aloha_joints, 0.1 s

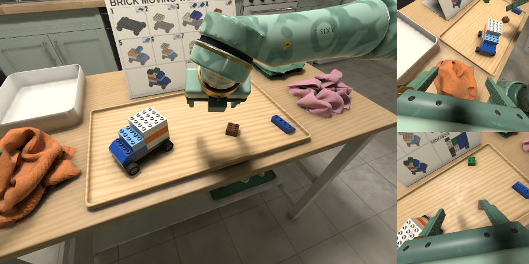R joints 125 42 -96 125 -151 117 64, 548 -187 117, 55 -20 -81, -36 -93 -1, 86. L joints 109 65 -75 106 -93 83 -49, 562 232 149, 25 -56 -78, -91 -40 -1, 110. Torso joints 167. Base. Head -21 45. Camera 225 -29 380, 66 -25 -71, -35 -94 0
[1.896, 1.137, -1.312, 1.854, -1.628, 1.450, -0.856, 1.00, 2.173, 0.725, -1.681, 2.189, -2.630, 2.038, 1.122, 0.79, 0.167, 0.000, 0.000, 0.000, -0.362, 0.788]

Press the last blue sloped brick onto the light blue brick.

[1.901, 1.136, -1.310, 1.853, -1.629, 1.455, -0.855, 1.00, 2.253, 0.772, -1.802, 2.191, -2.633, 2.131, 1.268, 0.79, 0.166, 0.000, 0.000, 0.000, -0.363, 0.790]
